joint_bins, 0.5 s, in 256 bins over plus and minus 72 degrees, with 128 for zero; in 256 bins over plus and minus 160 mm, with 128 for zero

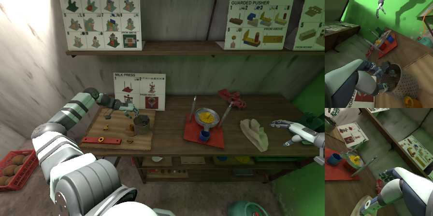R joints 93 22 21 21 -57 -42 -30, 695 -191 243, 22 35 -91, 49 77 41, 81, tips 13 -10 103, 18 89 104, 3 90 105, -11 90 102. L joints 146 103 42 83 65 -27 -137, 406 500 160, 16 -13 -98, -77 60 -21, 22, tips 13 -23 104, 20 -57 105, 5 -57 105, -8 -34 55. Torso joints 822. Base. Head 37 44. Camera 120 52 710, 57 44 -69, 61 -80 0

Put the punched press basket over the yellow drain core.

128 128 128 128 128 128 128 255 128 128 128 128 128 128 128 128 128 128 128 128 126 129 124 123 124 122 122 77 128 128 128 128 128 128 128 128 128 128 128 128 128 128 128 128 128 128
